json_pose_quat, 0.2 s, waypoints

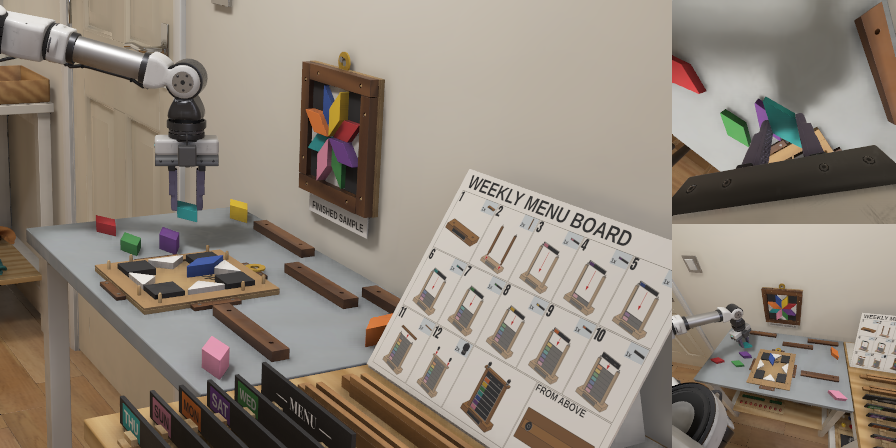R 662 255 80, 1 0 -100, 99 -16 1, 33. Base. Camera 294 -1666 598, 31 91 -27, 95 -31 4
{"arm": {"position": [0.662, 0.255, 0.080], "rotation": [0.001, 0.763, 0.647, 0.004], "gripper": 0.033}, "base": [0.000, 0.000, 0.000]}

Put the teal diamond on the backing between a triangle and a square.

{"arm": {"position": [0.639, 0.195, 0.080], "rotation": [0.001, 0.716, 0.698, 0.000], "gripper": 0.027}}
